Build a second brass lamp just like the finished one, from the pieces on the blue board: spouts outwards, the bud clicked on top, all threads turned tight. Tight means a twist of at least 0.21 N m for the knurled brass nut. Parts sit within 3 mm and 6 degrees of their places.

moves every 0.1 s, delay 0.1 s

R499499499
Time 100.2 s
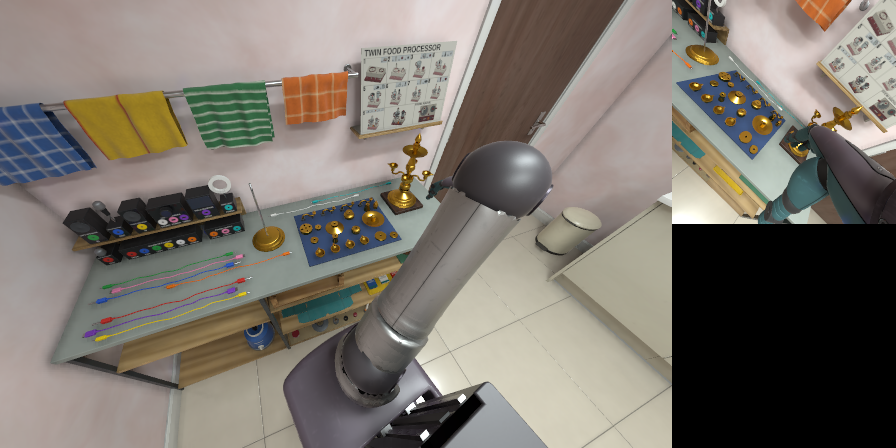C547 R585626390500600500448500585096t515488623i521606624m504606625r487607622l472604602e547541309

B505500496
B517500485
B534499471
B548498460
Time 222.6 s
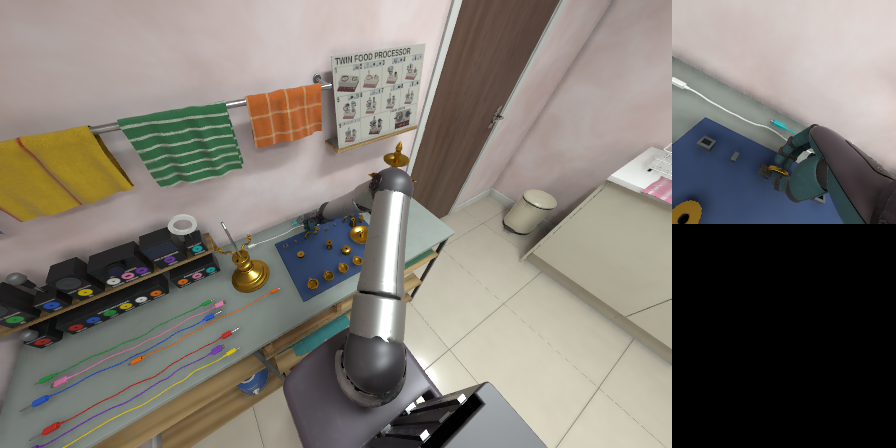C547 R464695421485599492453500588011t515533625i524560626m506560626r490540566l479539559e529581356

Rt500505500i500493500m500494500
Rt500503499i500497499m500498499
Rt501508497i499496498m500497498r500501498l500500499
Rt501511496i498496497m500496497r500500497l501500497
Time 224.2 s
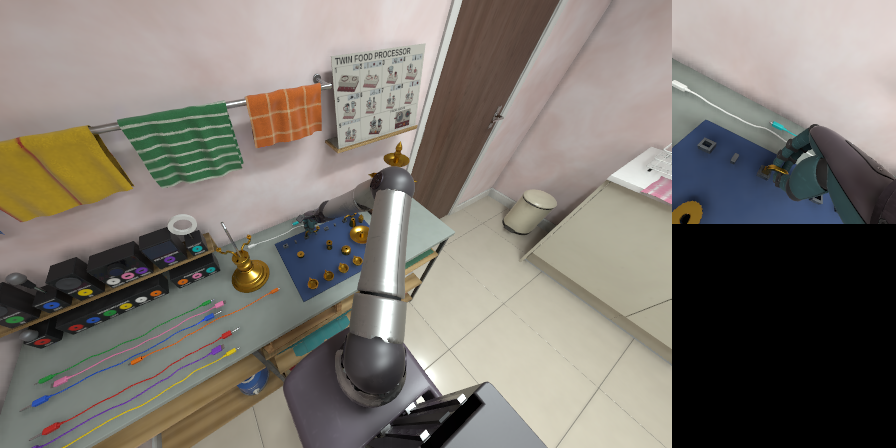C547 R464693420485599492453500588004t515536624i524555626m506556625r491541558l479541552e529580355

R487452483500508500500
R479445474500512500500r500502499l500500499
R474441469500514500500
R472439467500516500500
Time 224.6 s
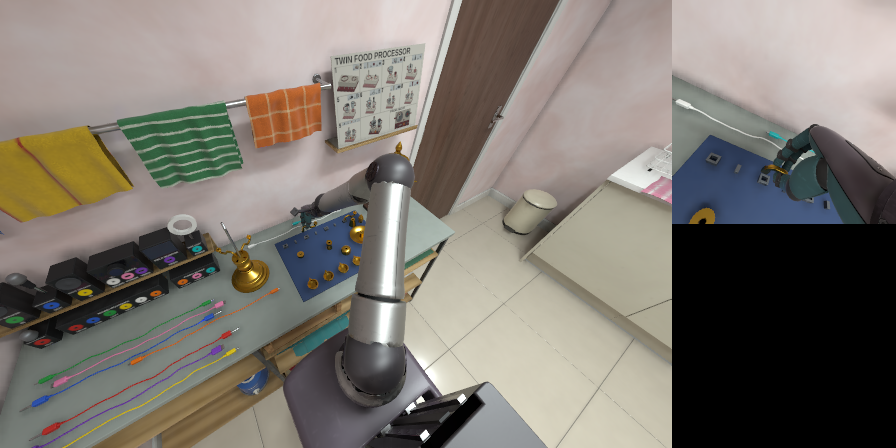C547 R461680417484598493459500591004t515536624i524555626m506556625r490542556l478542551e522566348

R471439466500517500500
R471439465500517500500e446452436
R470440464500517500500e454460434
R467445461500518500500e458467434
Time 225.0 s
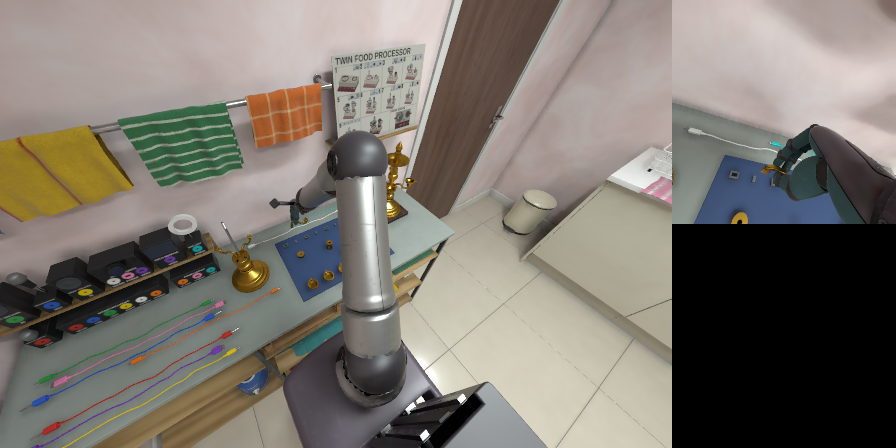C547 R453662407483598496475500597004t515536624i524555626m506556625r490543556l478542551e503548331

R464452457500519500500e459474435
R459465452500520500500e458483439
R456478449500521500500e458491444
R454495446500520500500e457499453
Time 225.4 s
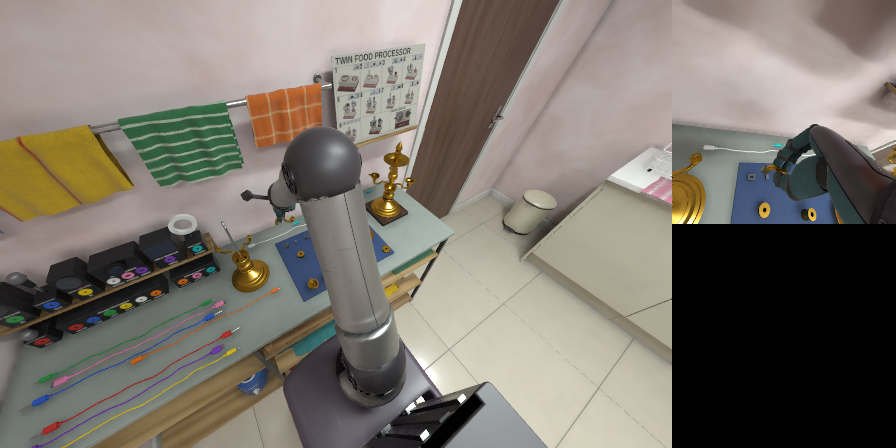C547 R442646395483598499494500600004t515536624i524555626m506556625r490543556l478542551e491538311

R453507446500520500500e456506461
R454518447500518500500e455511468
R457524450501517500500e456515474
R464527457501514500500
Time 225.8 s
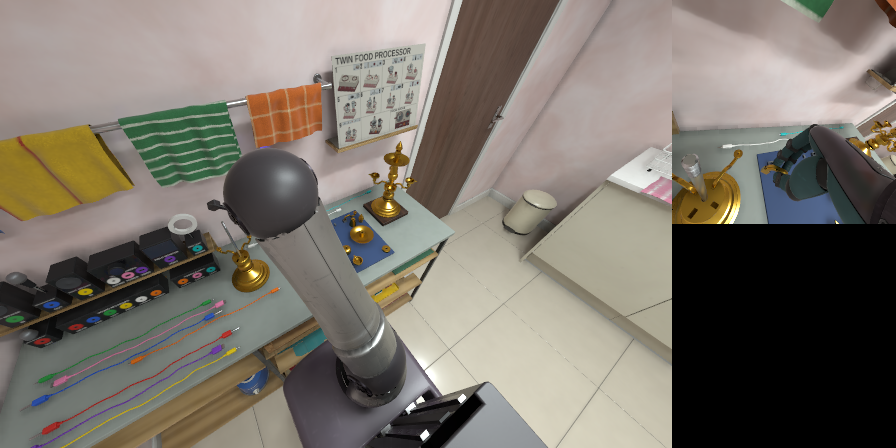C547 R428647379483598502515501599004t515536624i524555626m506556625r490543556l478542551e478539298

R472527466501511500500
R483526478500507500500
R491524488
R497517495
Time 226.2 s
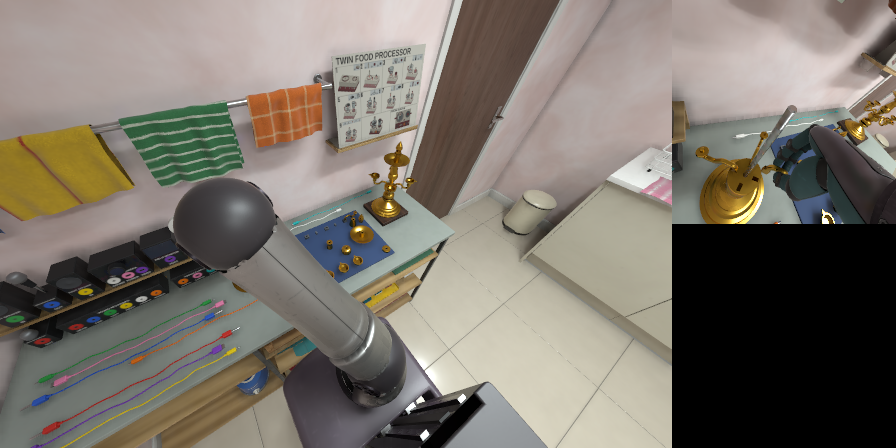C547 R418655368484598505528500596004t515536624i524555626m506556625r490543556l478542551e467544292

hold
hold
hold
hold
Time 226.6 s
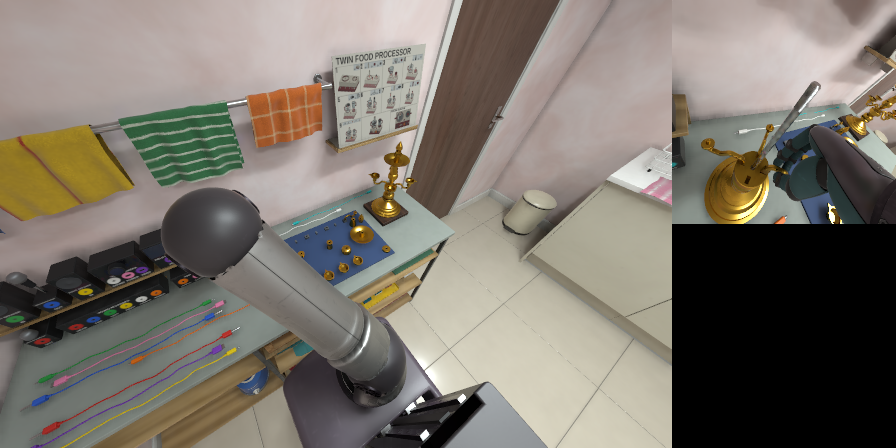C547 R417660366484599505529500596004t515536624i524555626m506556625r490543556l478542551e463546292

hold
hold
R502499500
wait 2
R502499501500499498500
R501499501499498497500
R500499502499497496500
R500499502499497495500
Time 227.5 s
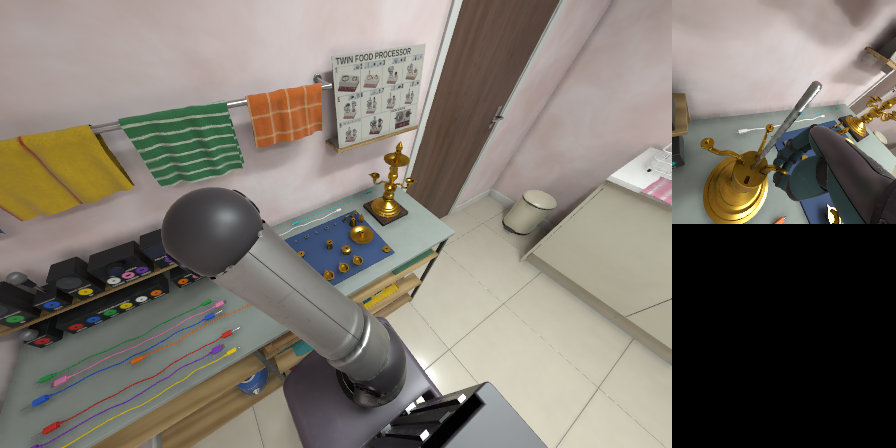C547 R417660367485599505529500596004t515536624i524555626m506556625r490543556l478542551e463546292

R500500501499496495500
R500500501499497495500
R500502501
R501504501500499498500
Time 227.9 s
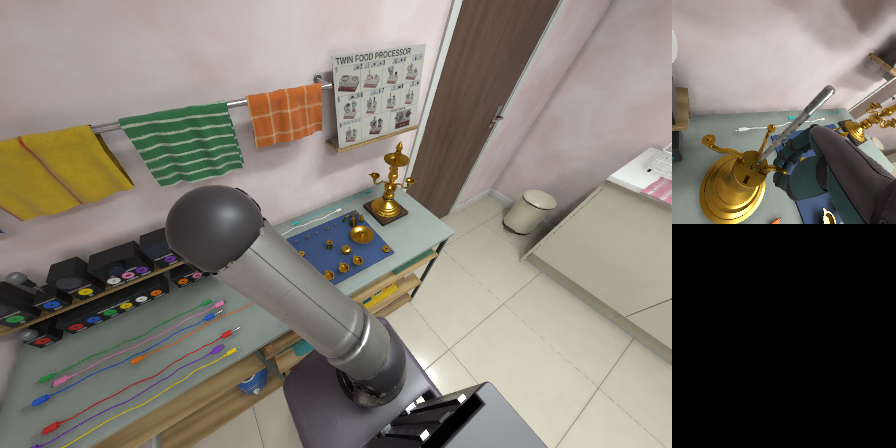C547 R417660367490599503525499597004t515536624i524555626m506556625r490543556l478542551e463547294

R501506500
R501507499
hold
hold
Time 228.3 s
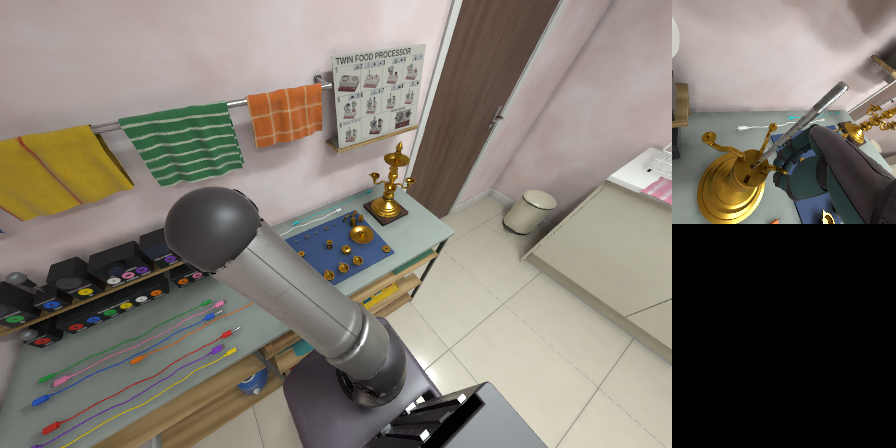C547 R417662367492600503524499597004t515536624i524555626m506556625r490543556l478542551e462548294

hold
hold
R502504500
R502508500500499500500
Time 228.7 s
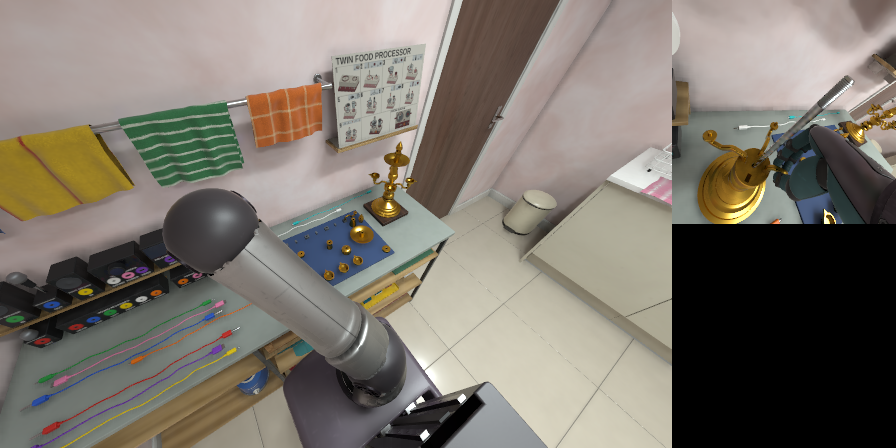C547 R417662367492600503524499597004t515536624i524555626m506556625r490543556l478542551e461548294

R502508502500495500500
R501505503500490500500
R502502505500484500500
R501500506500480500500
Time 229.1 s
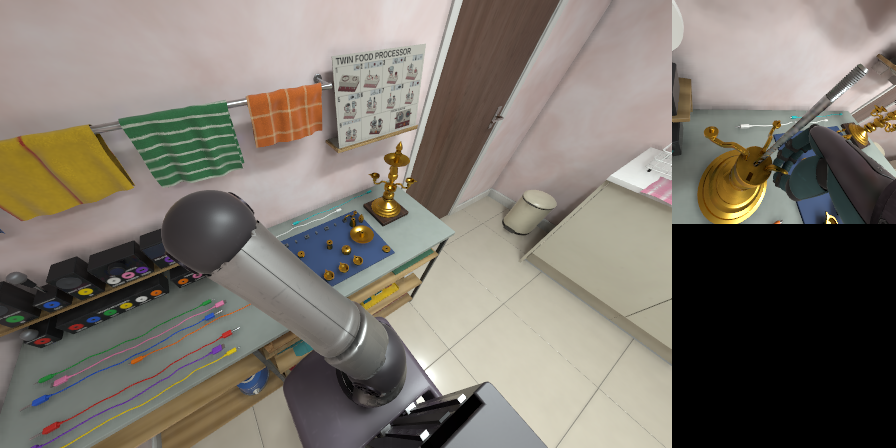C547 R417665368492600503520499598004t515536624i524555626m506556625r490543556l478542551e461549295

R501499507500477500500
R500499508500475501500
R500499508500474501500
R499499508500474501500
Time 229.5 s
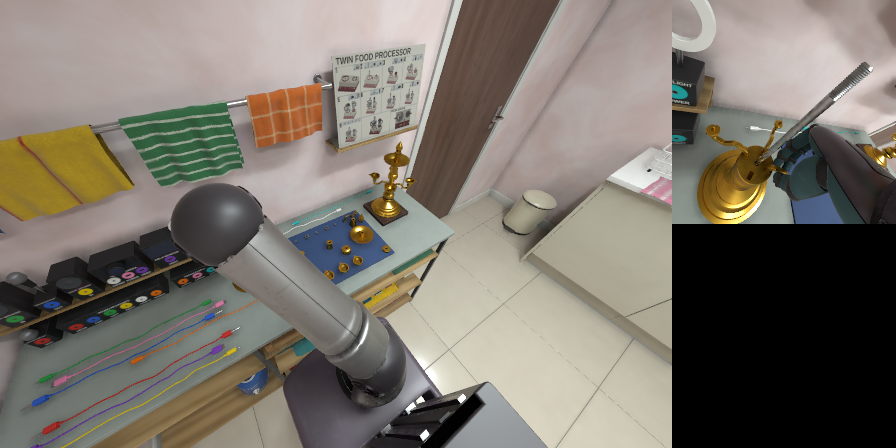C547 R417665370491600500495499600004t515536624i524555626m506556625r490543556l478542551e464547298

R499499508500474500500
R498499508500474500500
R497500507500474500500
R496500507500474501500
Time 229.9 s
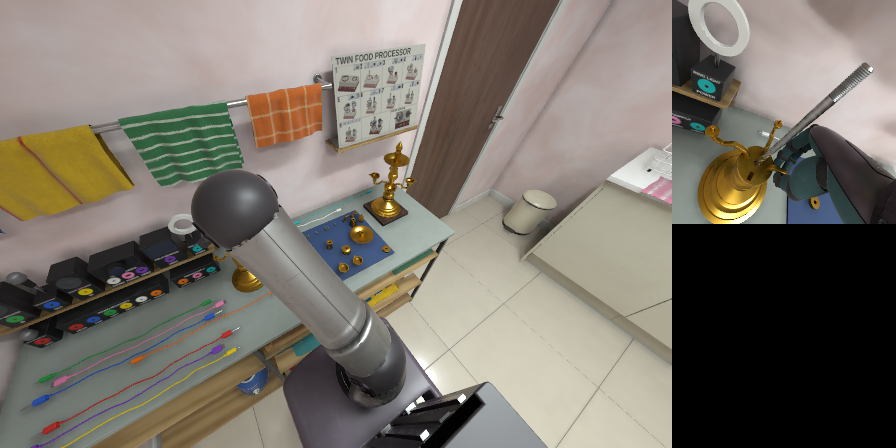C547 R416665372492600498471499596004t515536624i524555626m506556625r490543556l478542551e467547303

R496500507500474501500
R495500506500474501500i499495498m500497499
R495500506500475500500
R494500505500475500500
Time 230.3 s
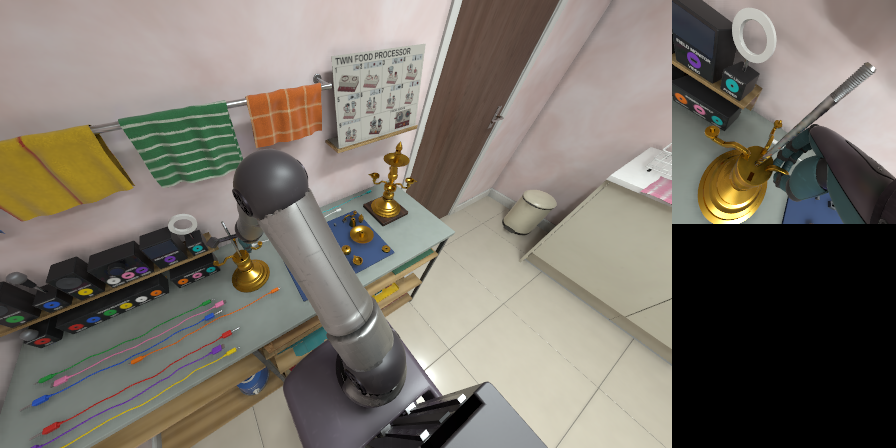C547 R414665374493600496446500584004t514536624i523554625m506556625r490543556l478542551e476546315

R494499505500474501500
R493499505499474501500
R493498505499474501500
R492498504499474501500
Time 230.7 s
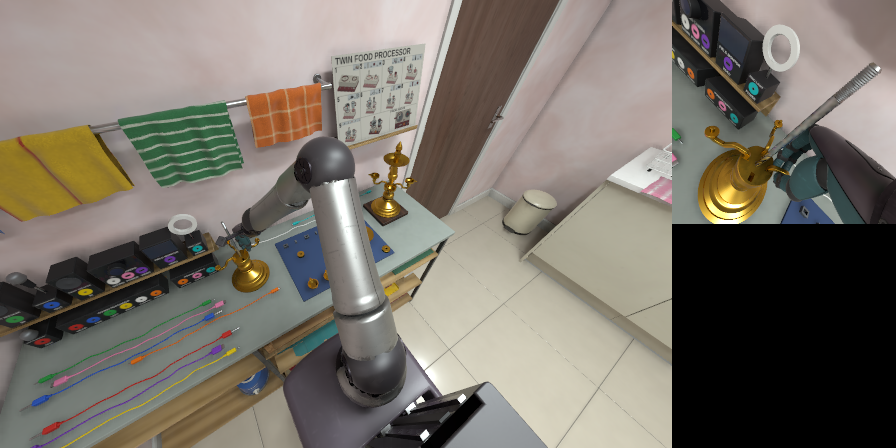C547 R412665376495600494423500564004t514536624i523554625m506556625r490543556l478542551e500556339

R492498503500474501500
R492498502500475501500
R493498502500476501500e534558535
R495498501499478501500e526553528
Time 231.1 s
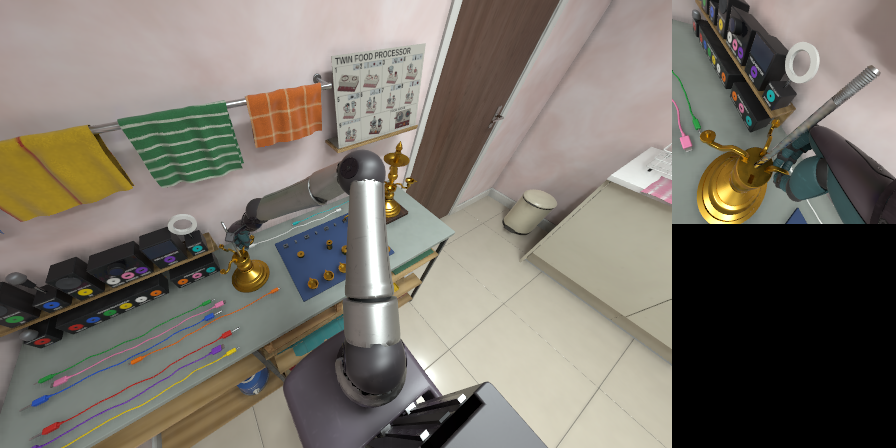C547 R410665377497600493409500541004t514536624i523554625m506556626r490543556l478542551e513572353

Re516537518
R499499500499493501500
R500499499
hold
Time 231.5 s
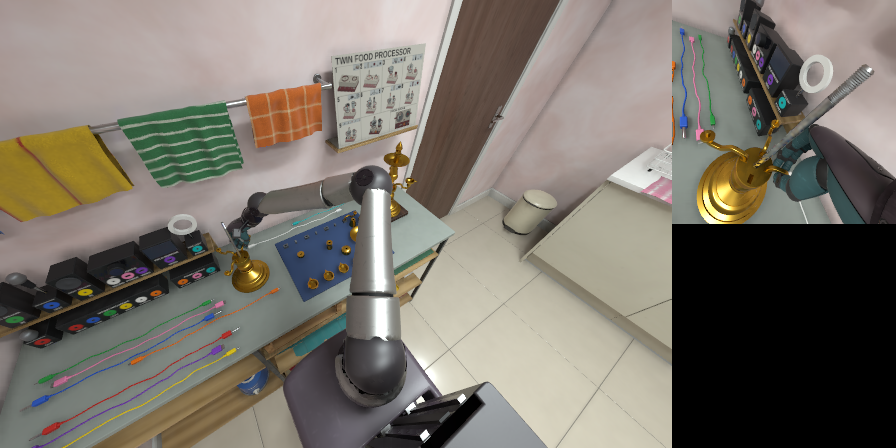C547 R408665377497600491404500526004t514536624i523554625m506556626r490543556l478542551e517581357

Rt503510497i499496499
hold
hold
hold
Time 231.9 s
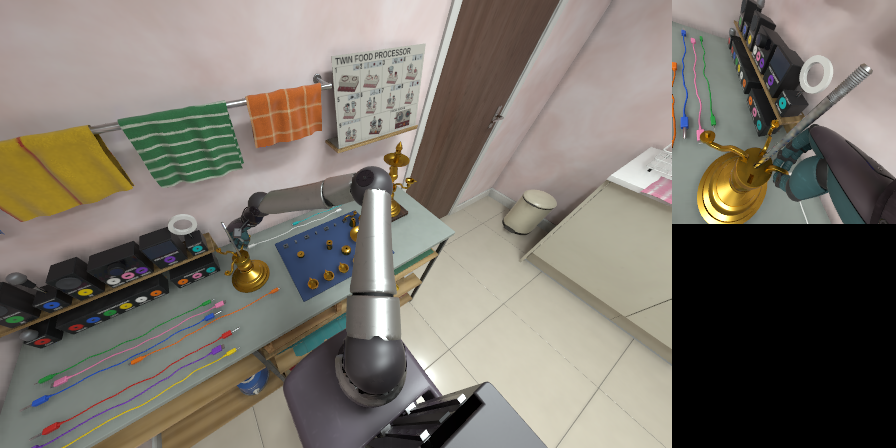C547 R408665377497600491404499527004t515536624i523554626m506556626r490543556l478542551e517581357

hold
R500499498
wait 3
Rt502507498i500497499m500497499
Rt501502500i500499500m500499500
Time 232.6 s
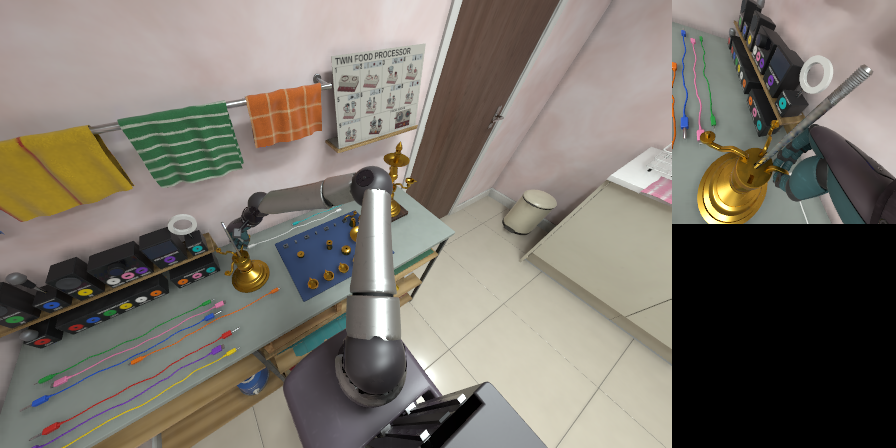C547 R408665377497600491404499527004t515536624i523554626m506556626r490543556l478542551e517581357

Rt500499500i500501500m500501500
R500500499t500497500i500503500m500503500
Rt500495500i500505500m500505500
Rt500490500i500512500m500510500r500498504l500499504
Rt500493500i500509500m500508500l500499503
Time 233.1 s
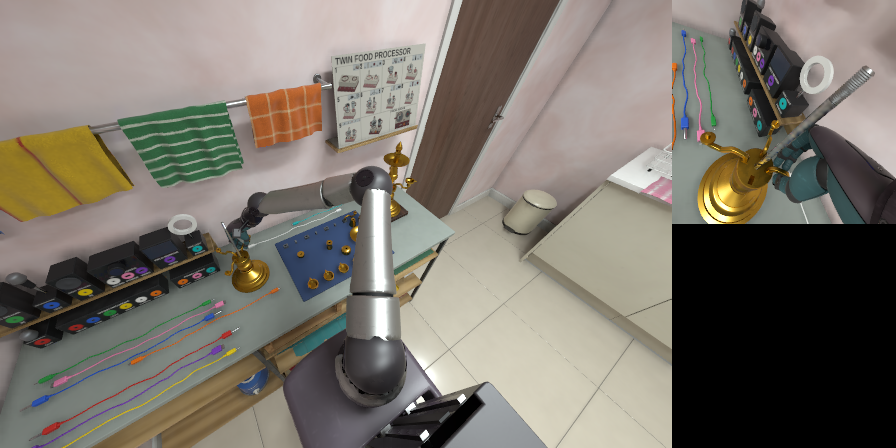C547 R408665377497600491404499527013t515532624i524558626m506560626r490543556l478542551e517581357

Rt500497500r500498507l501498506
Rr500500504l500500503
Rr500500502l500501503
Rr500500502l500500502
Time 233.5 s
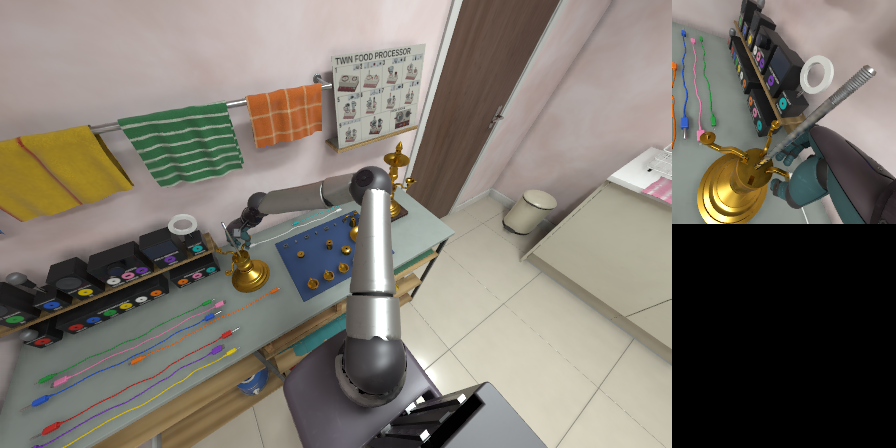C547 R408665377497600491404499527025t515527625i524566626m506567626r490541562l478540556e517581357

hold
Rr500500502
Rr500500502l501500501
Rl501500501
hold
Rr500499501l500499501
R501497499
R501488499
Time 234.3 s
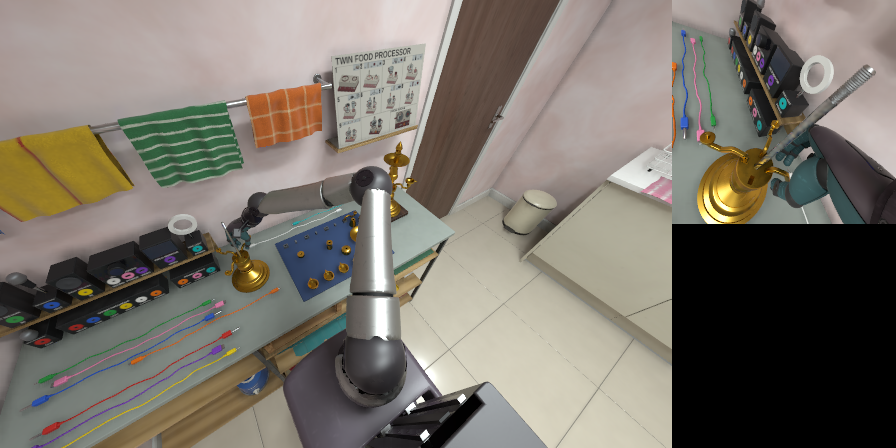C547 R408665377497600491404499527025t515527625i524566626m506567626r490540566l479539559e517581357

R503477500
R510469506500502500500
R521468513500505500500
R536481523500509500500e530491492
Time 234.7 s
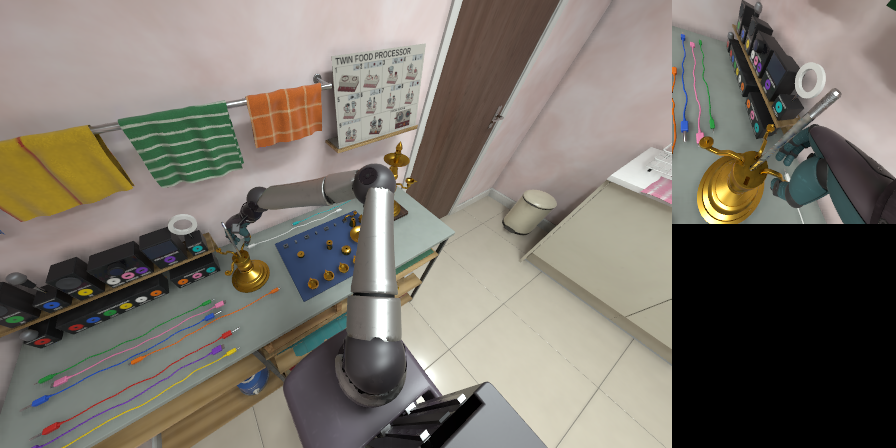C547 R410659378497600491404499528025t515527625i524566626m506567626r490540566l478539560e519579356

R549496532499511501500e537498493
R558510537499513501500e541505495
R562516541498514501500e541508495
R564519541499514500500e540510495
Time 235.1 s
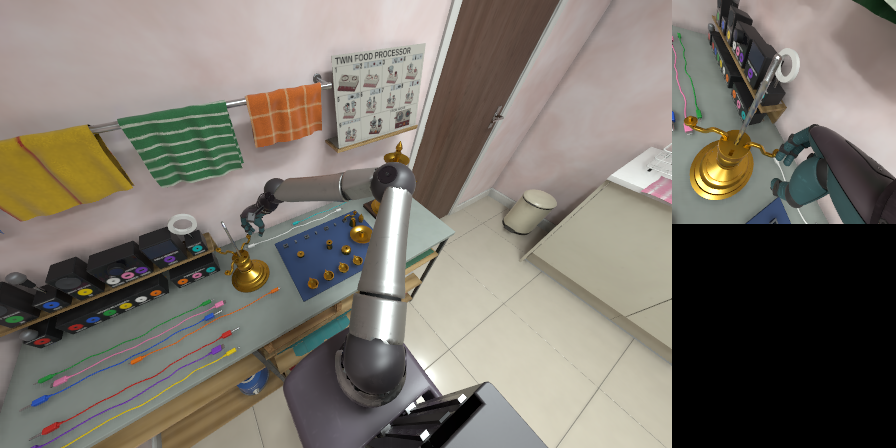C547 R423657387495599491408499538025t515527625i524566626m506567626r490540566l478539560e528576353

R564520541498514500500
R564520541499515500500
R564519542499515501500
R564519542499515501500
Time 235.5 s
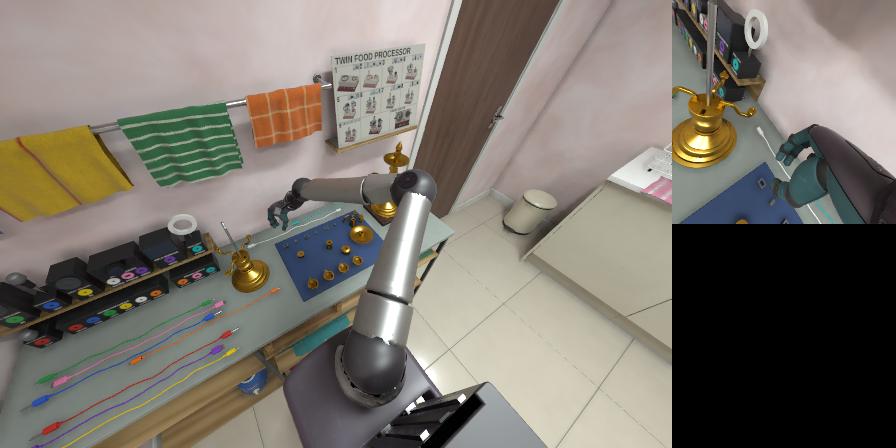C547 R445664402493599490416500554025t515527625i524566626m506567626r490540566l478539560e543580351

R564519542499514501500e532520494
R564520541499514500500e529522495
R564520541499514500500e527523495
R563519541499515500500e524522495
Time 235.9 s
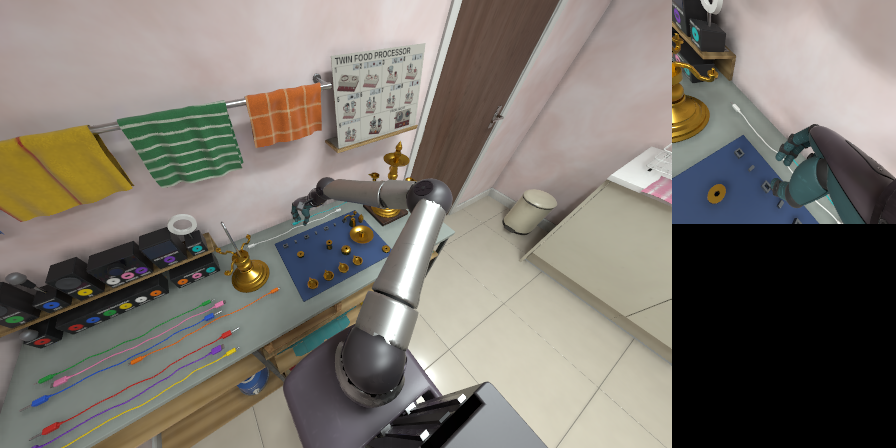C547 R461669414491599490424500564025t515527625i524566626m506567626r490540566l478539560e550585350

R563519541499515501500
R563519541499515501500
R563519541499515501500
R563519541499514501500
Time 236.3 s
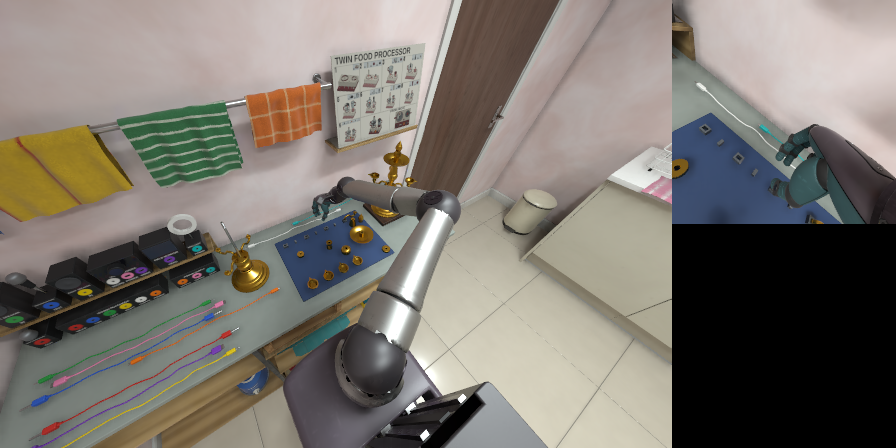C547 R480675427488599490435500576025t515527625i524566626m506567626r490540566l478539560e557592349

R563519541500514501500e511528500
R561520539500514501500e509530501
R558521536500513501500e506531502
R546522529500511500500e502527502
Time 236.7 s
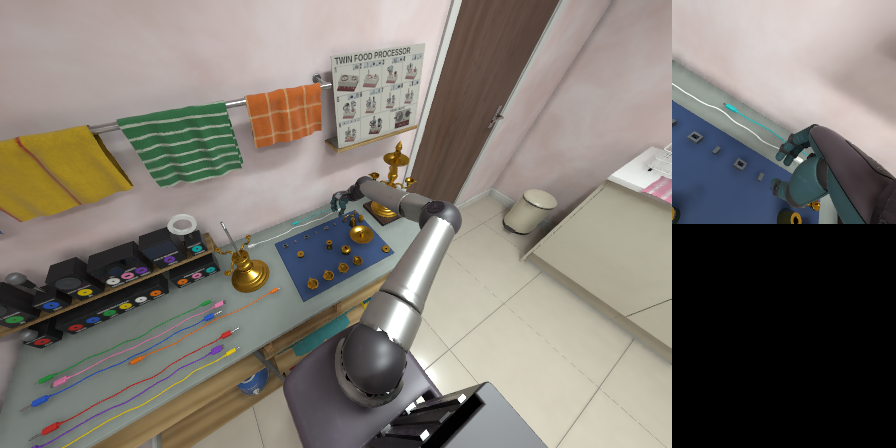C547 R499682440486599491447500585025t515527625i524566626m506567626r490540566l478539560e561600348

R532521520500508500500e499524504
R518515511
hold
hold
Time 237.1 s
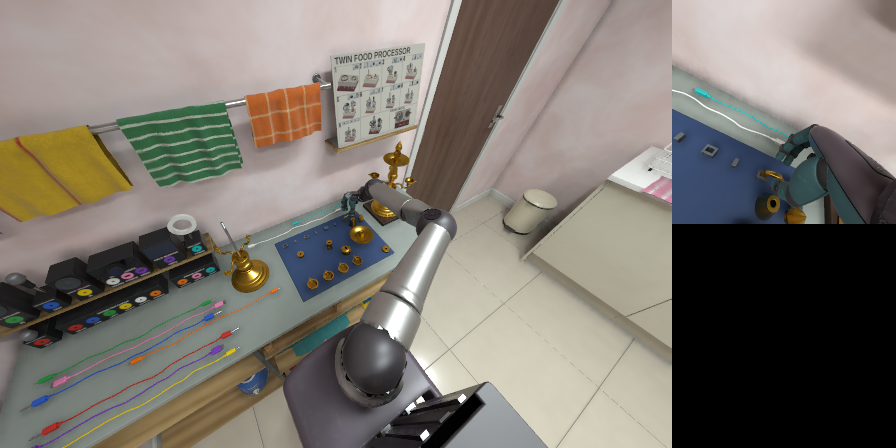C547 R509688447484598492454500589025t515527625i524566626m506567626r490540566l478539560e561608349

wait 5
R499499498
hold
hold
R499498499
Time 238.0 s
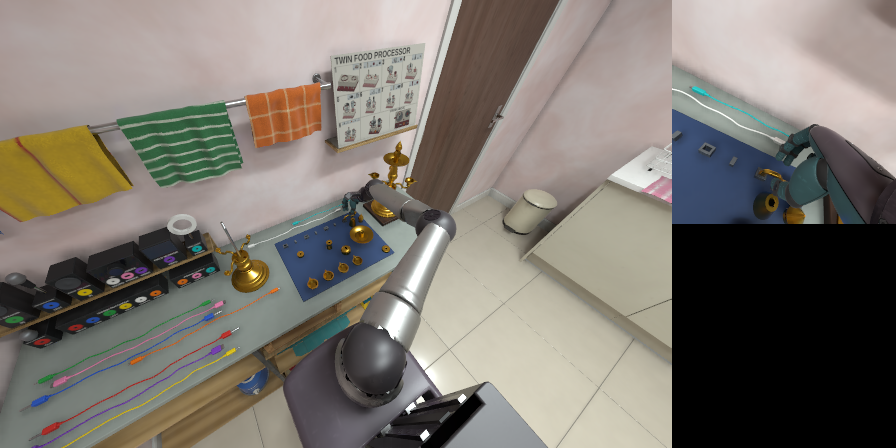C547 R509688447485598492454500589025t515527625i524566626m506567626r490540566l478539560e561609349

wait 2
R499507499t501505499i500497499m500497499
R499515500t501513497i499493498m500493497r500501498l501501498
R499520500500499500500t501506499i500496499m500496499r500500499l501500500
R499518500t501513496i499493498m500494498r500500498l500500498
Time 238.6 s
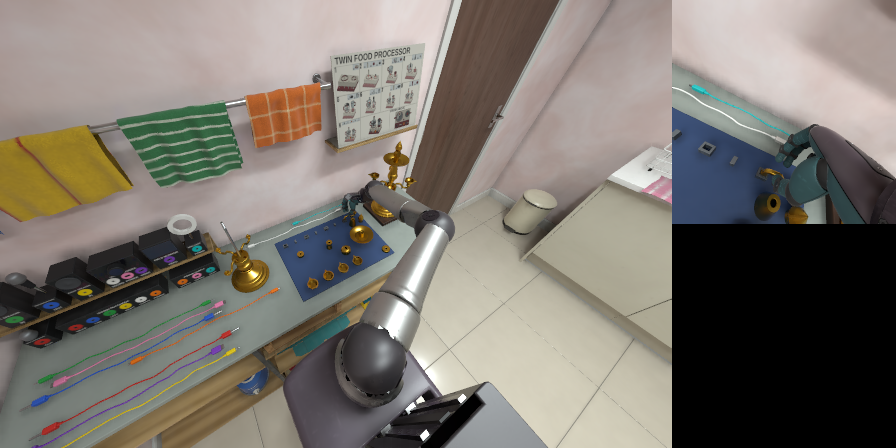C547 R509691447485598492454500589012t515535623i523562624m506562624r490540565l479539559e561610350

R499512499t500499500i500501500m500500501r500500501l500500501
Rt499493502i500503501m500502501l500500501
Rt499490503i501505502m500504502
Rm500502501
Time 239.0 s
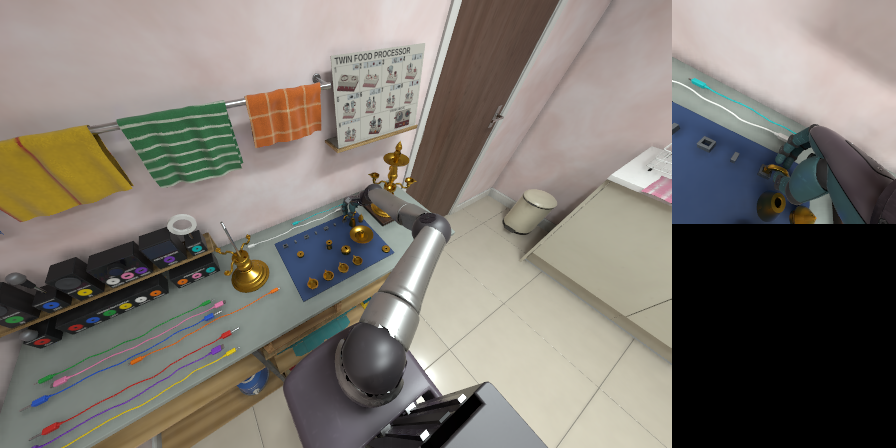C547 R509695447485598492453500589016t515532624i523563625m506563625r490540566l479539560e560613350

Rt500498500
hold
Rt500506500i500494500m500495500
Rt500505500
Ri500494500m500494500
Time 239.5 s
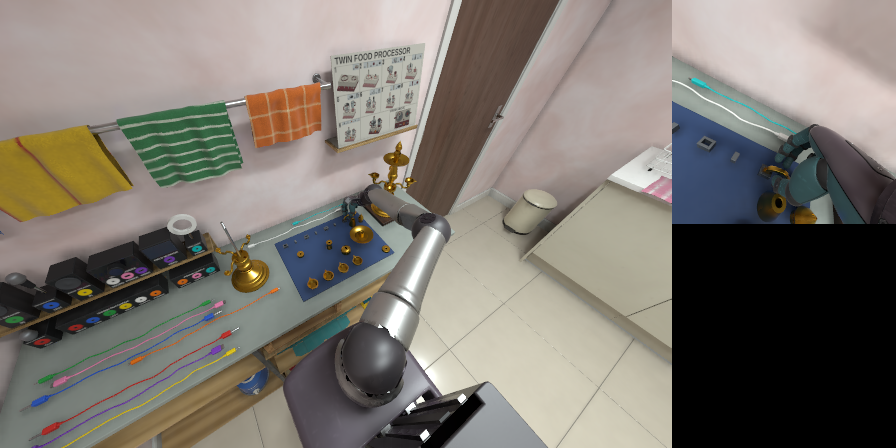C547 R509695447485598492453500589014t515532624i524561626m506561626r490540566l479539560e560613350

Rt500504500i500494500m500494500
Rt500504500i500494500m500494500
Rt500499500i500493499m500499499
Rt500504499i499498499m500498499
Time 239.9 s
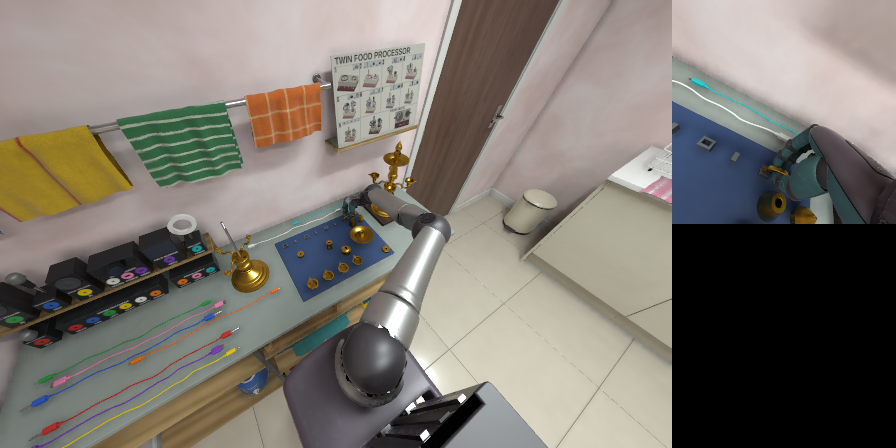C547 R509695448485598492453500589005t515534625i524554626m506555626r490540566l479539560e560613350

Rt501509497i499498498m500497498r500500497l500500498
Rt501511496m500496498l501500497
Rt501510497i499496499m499495498r500500497
Ri499495499r500500497l501501497
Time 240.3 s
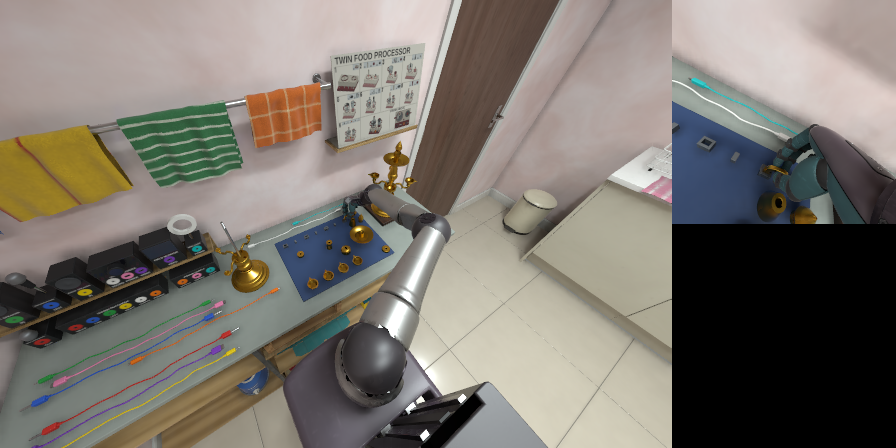C547 R509695447485598492453500589004t515536624i524555625m507555625r490540563l479539557e560613350

Rm499494498r500500497
Rm500495498r500500497l500500498
Rr500500497l500500498
hold
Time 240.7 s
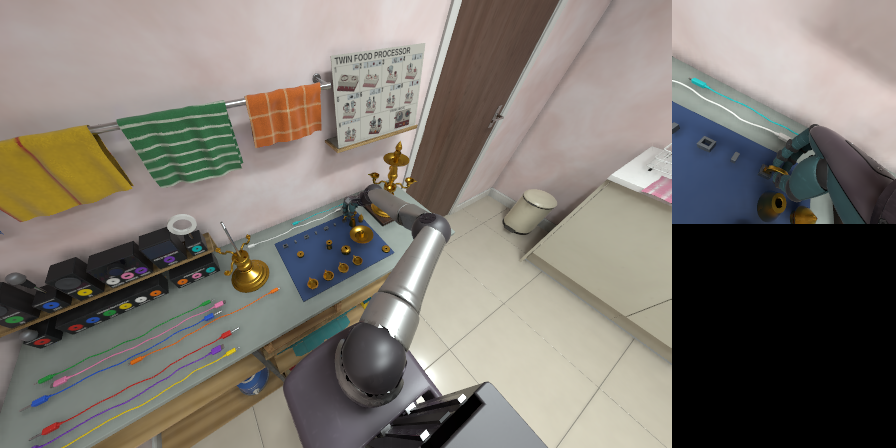C547 R509695447485598492453500589004t515536624i524554626m506555626r490540560l479540555e560613350

R500498499r500501497l500501498
R500493499
R500486499
R499476498r499501499l500501499
R496467496500501500500
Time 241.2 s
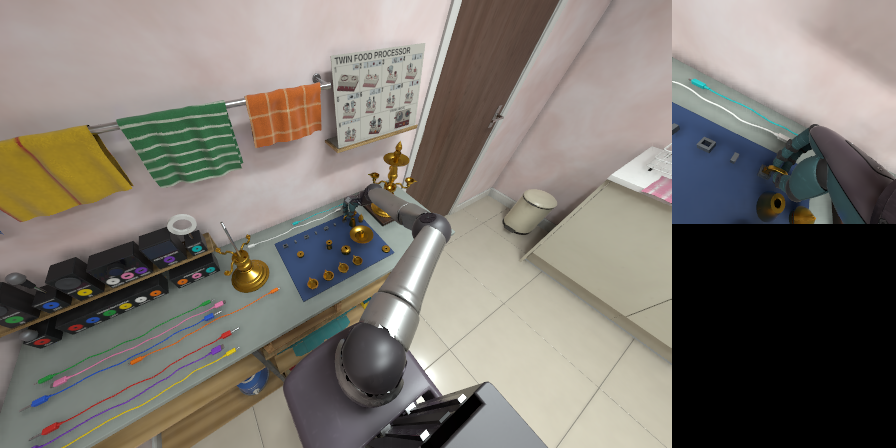C547 R509694447485598492453500589004t515536624i524554626m506555626r491541557l479541552e560613350

R486459487500504500500
R474453477500507500500r500501499l500501499e500444490
R463451467500510500500e492429488
R457450461500511500500e481421486
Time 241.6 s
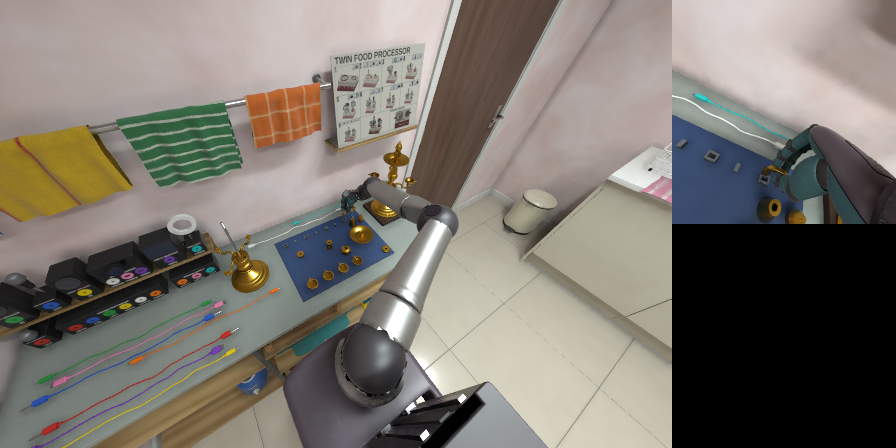C547 R506683445484598492456500590004t515536624i524554626m506555626r490542556l478542551e561602349

R454451458500512500500e469416484
R453452457500512500500
R454452457499513500500
R453451457499513500500
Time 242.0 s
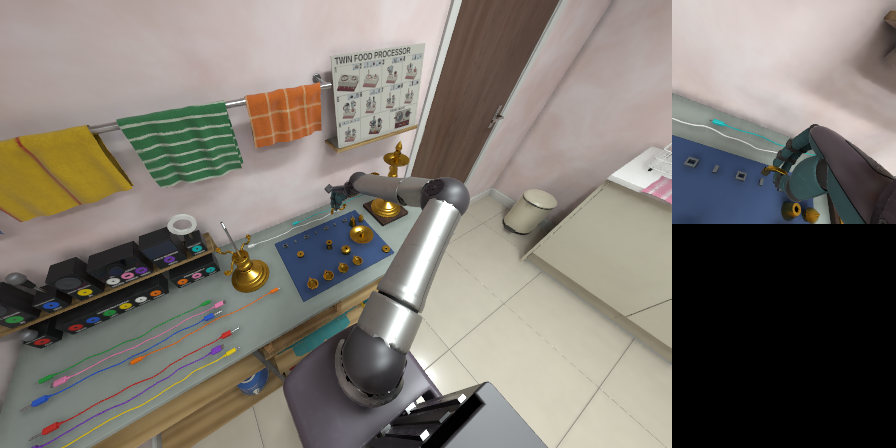C547 R493668434484599495467500594004t515536624i524554626m506555626r490542556l478542551e554577344

R453451458500513500500
R452451457500513500500
R451455456500513500500e439445459
R449459454500513500500e441454458
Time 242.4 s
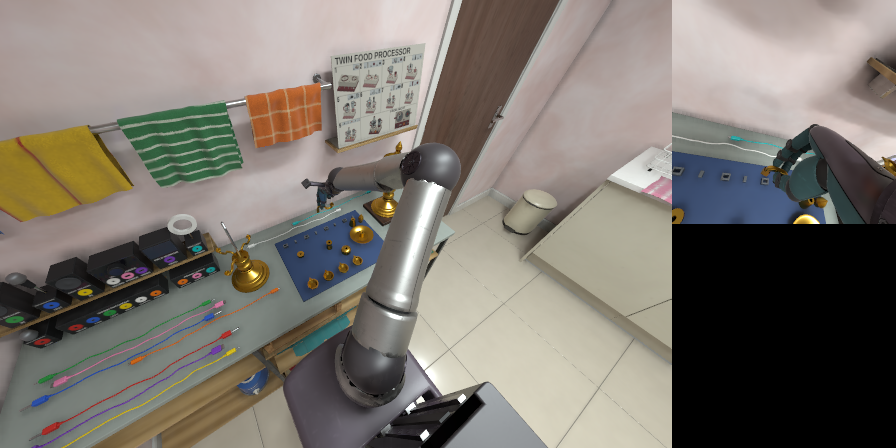C547 R476652419483599497482500598004t515536624i524554626m506555626r490542556l478542551e531549331

R447468452500513500500e442463459
R444477451500514500500e443471461
R442488449500514500500e445480466
R441498449500514500500e449488473
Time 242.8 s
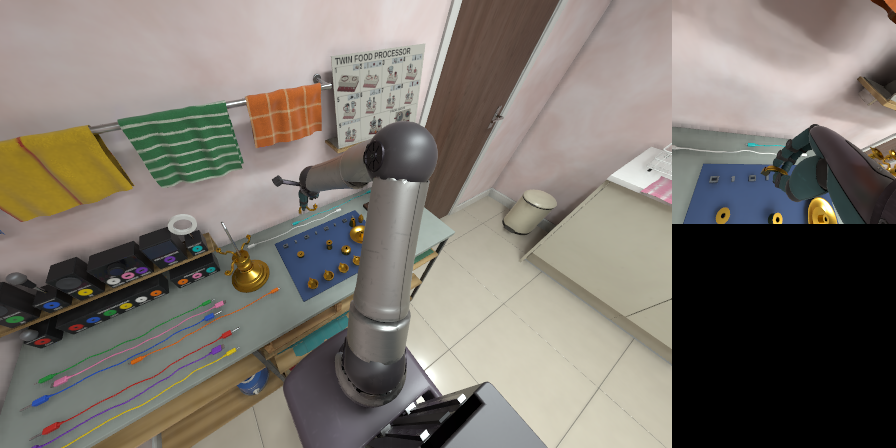C547 R462643407483599499494500600004t515536624i524554626m506555626r490542556l478542551e517540322

R442507449500514500500e453494481
R443513449500513500500e456500489
R443517449500513501500e457504494
R443519449500513500500e457508498
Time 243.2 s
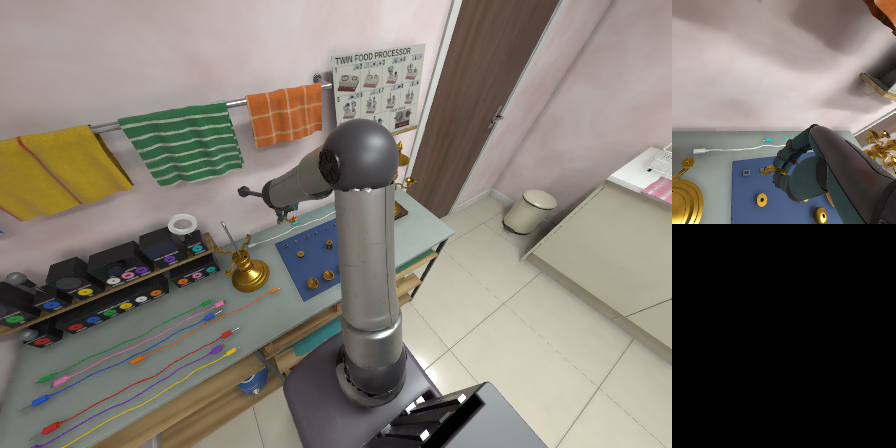C547 R445644392483599501508500600004t515536624i524554626m506555626r490542556l478542551e503537315

R443520450500513500500e456512501
R444520451500512500500e456515502
R451520456500511500500e459517503
R460521464500509500500
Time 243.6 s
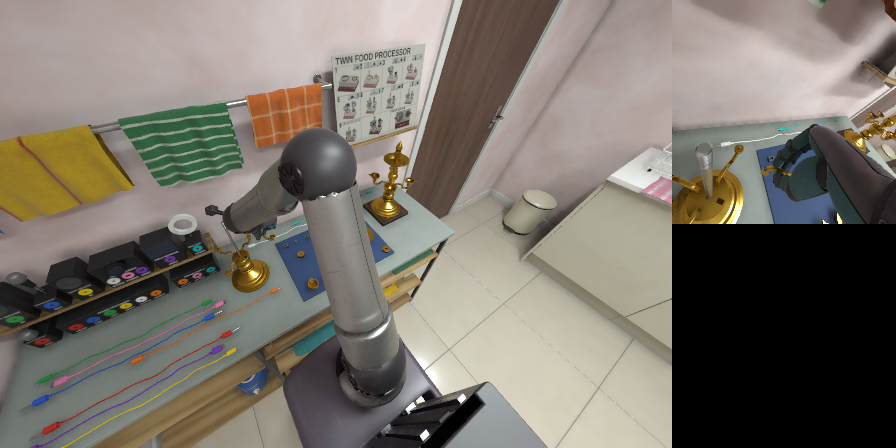C547 R427650376484599503522500598004t515536624i524554626m506555626r490542556l478542551e490540314

R474522476
R486523486
R495517493
hold
